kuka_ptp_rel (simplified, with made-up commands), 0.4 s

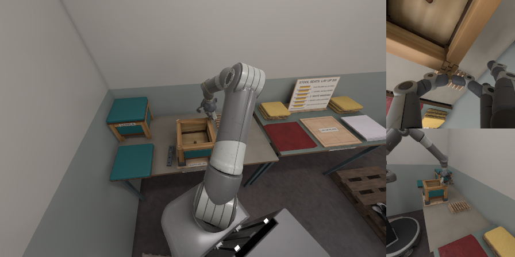R joints 52 44 26 90 -49 53 -24, 581 -381 251, 6 -16 -98, 100 0 6, 4, tips 0 -16 157, 30 92 177, 0 11 160, -30 92 177. Torso joints 863. Base. Head -32 49. Camera 7 116 969, 56 -34 -75, -52 -85 0

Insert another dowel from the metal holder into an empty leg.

PTP_REL {A1 -0.09, A2 0.55, A3 -0.26, A4 -0.11, A5 -0.11, A6 -0.52, A7 0.25}
GRIP(0.0)
SET_index({index_x 0.0, index_y 1.2, index_z -0.8})
SET_ring({ring_x 0.0, ring_y 1.5, ring_z -0.6})
